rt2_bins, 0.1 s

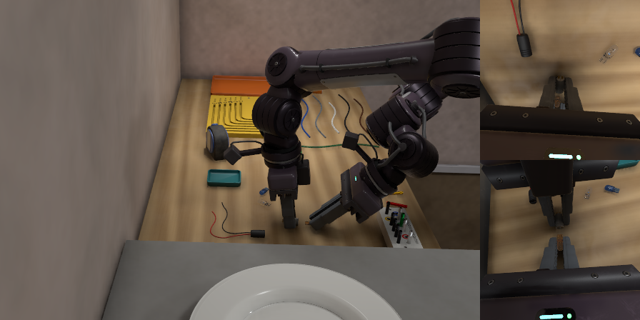R 525 54 867, 70 -8 -71, -12 -99 0, 9. L 575 47 864, -17 2 -98, -12 -99 0, 13. Camera 682 918 1450, -1 -88 -47, -100 0 3

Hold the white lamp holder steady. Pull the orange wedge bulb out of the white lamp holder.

0 128 128 128 128 128 128 241 127 128 128 128 128 128 233
